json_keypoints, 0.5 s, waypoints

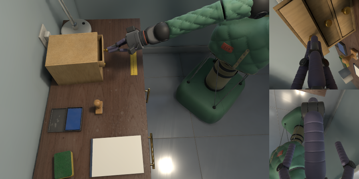R 369 -497 196, 0 0 -100, 0 -100 0, 102. L 721 -409 139, 71 -62 -34, -26 23 -94, 2. Camera 1063 57 824, -34 -32 -88, -68 73 0
{"right": {"points": [369.4, -497.4, 316.0, 369.2, -436.3, 196.1, 369.3, -558.2, 196.0]}, "left": {"points": [636.1, -334.9, 180.2, 718.2, -406.7, 128.8, 723.8, -411.7, 149.5]}}

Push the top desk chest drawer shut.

{"right": {"points": [369.4, -497.5, 316.0, 369.3, -436.2, 196.1, 369.4, -558.2, 195.9]}, "left": {"points": [651.8, -349.6, 180.6, 734.1, -421.8, 130.2, 739.3, -426.4, 149.6]}}
